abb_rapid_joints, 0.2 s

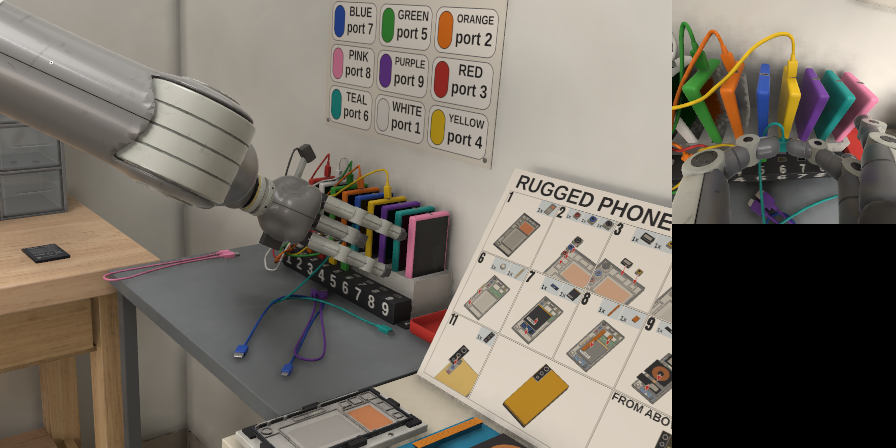R joints 68 109 67 108 22 -84 25, 728 -191 101, 78 -43 -45, -44 -89 9, 7, tips 0 -17 159, 30 99 175, 0 13 161, -30 95 176. Torso joints 917. Base. Camera -263 -810 473, 80 53 -29, 56 -83 4
MoveAbsJ [68.3,109.2,67.2,107.7,22.2,-84.0,25.2], vmax, fine, tool0;
g_MoveTo 6.9;
Set_thumb [0.0,-17.3,158.9];
Set_index [30.3,99.5,174.7];
Set_middle [0.0,12.9,160.6];
Set_ring [-30.3,94.9,176.4];
Set_torso [916.8];
Set_base [0.0,0.0,0.0];

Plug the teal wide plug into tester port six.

MoveAbsJ [68.4,109.7,64.9,106.8,17.5,-83.0,26.5], vmax, fine, tool0;
g_MoveTo 0.0;
Set_thumb [0.0,-4.7,151.4];
Set_index [30.3,99.2,174.8];
Set_middle [0.0,-5.2,149.1];
Set_base [0.1,0.0,0.0];
